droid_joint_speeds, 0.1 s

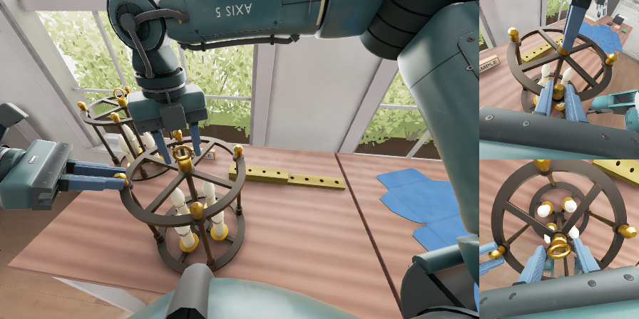R joints 123 7 -102 88 -57 85 63, 404 38 295, 0 0 -100, 22 -97 0, 48. L joints 102 81 -99 125 -42 46 -54, 382 160 272, 16 -85 -50, -98 -19 -1, 20. Torso joints 380. Base. Camera 112 -18 517, 74 -16 -66, -21 -98 0

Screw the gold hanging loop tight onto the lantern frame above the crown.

[-0.19, 0.02, 0.23, 0.00, -0.20, 0.17, -1.87, 0.56, 0.00, 0.00, 0.00, 0.00, 0.00, 0.00, 0.00, 0.85, 0.001, 0.000, 0.000, 0.00]
